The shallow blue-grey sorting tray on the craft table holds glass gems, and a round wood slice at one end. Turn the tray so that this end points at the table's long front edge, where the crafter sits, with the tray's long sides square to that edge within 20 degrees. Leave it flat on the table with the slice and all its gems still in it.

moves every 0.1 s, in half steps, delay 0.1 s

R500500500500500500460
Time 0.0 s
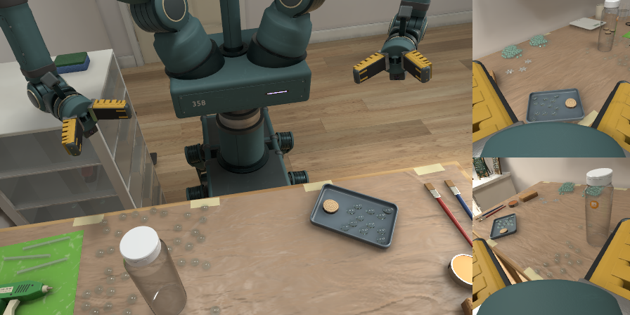C545 R424606377577507436436504423087e390521428 L566602401453507412416526547087e589516461

R518504490501498504460
R547510471505498509460
R574514458508496512500
R586518454509496514469
R591522456510496516500
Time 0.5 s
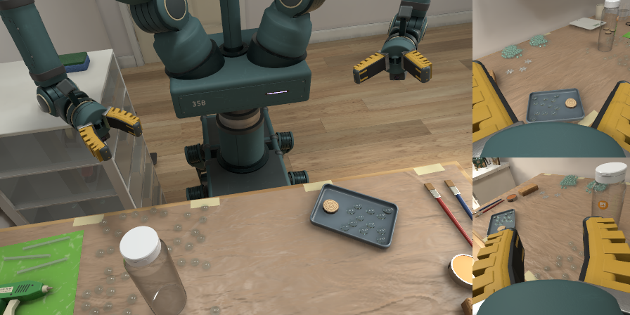C545 R435609371578514439438503422049e393520425 L566602401453507412416526547087e589516461

R594526460510494518500
R595526463510494518500
R597528467510496518500
R594530472510496518500
R595532476510494518500
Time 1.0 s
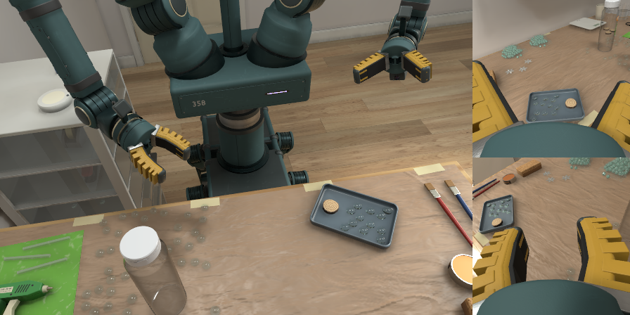C545 R460616361577531444441501419048e403522414 L566602401453507412416526547087e589516461

R599534481510494518500
R597536486510496518500
R597538492510496518500
R597540494510494518500
R595540499508494516500
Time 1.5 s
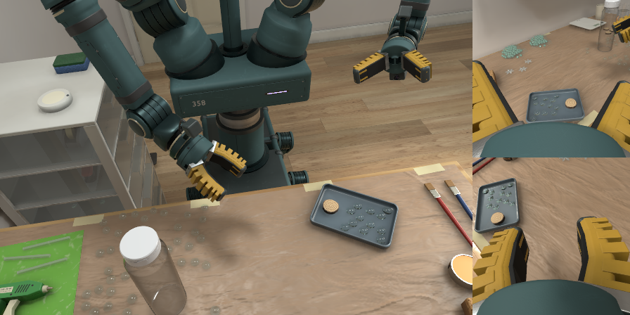C545 R486625356573548452445500416048e418525402 L566602401453507412416526547087e589516461

R597542505508494516500
R594544510510496518500
R594544515510496518500
R593544519510494518500
R592546523510494516500
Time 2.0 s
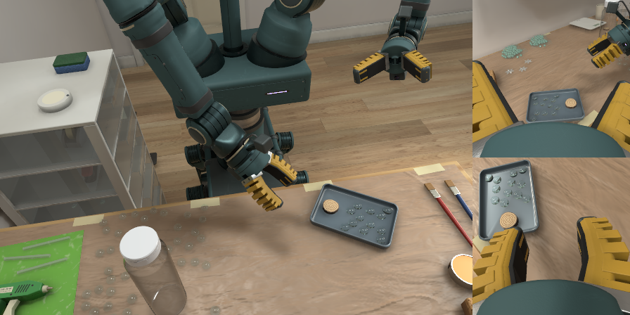C545 R511637359567563461450500413048e442530394 L566602401453507412416526547087e589516461

R589546527510496516500e622516511
R589546531510496516500e638514527
R580542530507496515500e629514536
R567536528506496513500e605516536
R540522518505498509500e567510528
